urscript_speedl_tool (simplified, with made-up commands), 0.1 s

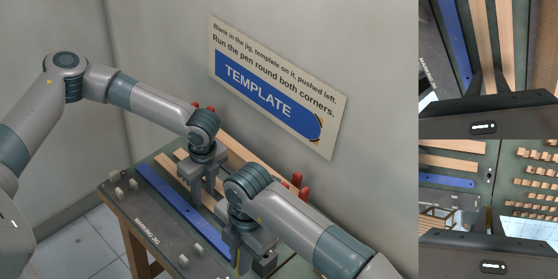R 59 925 529, -2 100 -1, 66 0 -75, 12. L -22 1046 802, 0 100 0, 75 0 66, 33. Base. Camera 1861, 0 72 70, 100 1 0

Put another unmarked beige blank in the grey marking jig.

right: speedl(in_tool([0.000, 0.000, 0.000, 0.00, 0.00, 0.00]), a=5)
right: rq_move(254)
left: speedl(in_tool([-0.001, 0.002, -0.067, 0.00, 0.00, 0.00]), a=5)
left: rq_move(210)
set_base([0.000, 0.000, 0.00])
